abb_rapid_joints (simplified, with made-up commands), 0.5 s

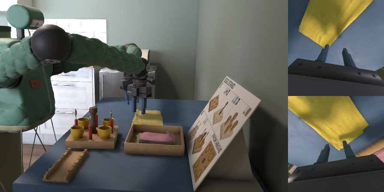R joints 111 32 -110 110 -76 77 6, 702 -49 65, -2 -2 -100, 92 -39 -1, 43. L joints 101 44 -97 125 91 -86 29, 629 110 68, 10 1 -100, -78 -62 -8, 43. Torso joints 462. Base. Camera 994 -1276 419, -21 95 -22, 98 22 2
T_ROB_R: MoveAbsJ [111.0,32.1,-110.2,110.0,-75.7,77.4,5.9], v10, fine, tool0;
T_ROB_R: g_MoveTo 42.8;
T_ROB_L: MoveAbsJ [101.4,44.2,-96.8,125.0,91.3,-85.6,28.8], v10, fine, tool0;
T_ROB_L: g_MoveTo 43.2;
Set_torso [461.5];
Set_base [0.0,0.0,0.0];

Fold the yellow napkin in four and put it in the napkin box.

T_ROB_R: MoveAbsJ [111.8,29.5,-111.0,105.1,-72.6,77.8,21.7], v80, fine, tool0;
T_ROB_R: g_MoveTo 48.8;
T_ROB_L: MoveAbsJ [102.4,43.0,-96.9,125.6,90.6,-85.7,50.0], v30, fine, tool0;
T_ROB_L: g_MoveTo 51.2;
